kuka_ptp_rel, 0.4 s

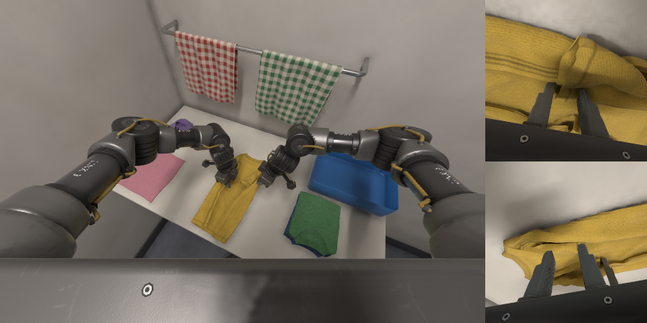R joints 66 24 -94 100 -61 -29 97, 480 -79 96, 17 26 -95, -86 51 -2, 31. L joints 68 6 -107 67 -60 -8 36, 504 58 22, -4 -10 -99, 91 -42 0, 31. Torso joints 855. Base. Head 0 56. Camera 121 0 759, 56 0 -83, 0 -100 0

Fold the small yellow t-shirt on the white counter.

L: PTP_REL {A1 0.07, A2 -0.08, A3 -0.07, A4 -0.12, A5 -0.03, A6 0.18, A7 -0.42}
L: GRIP(24.2)
